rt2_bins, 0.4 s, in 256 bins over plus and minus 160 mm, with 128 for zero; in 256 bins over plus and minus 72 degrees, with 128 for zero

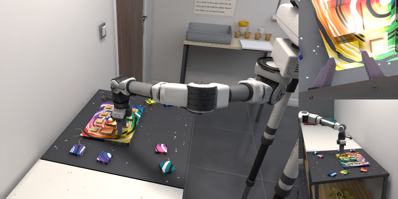R 819 90 58, 0 0 -100, 2 -100 0, 55. Base. Camera 529 919 749, 17 -83 -52, -98 -22 3

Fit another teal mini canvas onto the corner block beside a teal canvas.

0 77 160 139 128 128 145 93 128 128 128
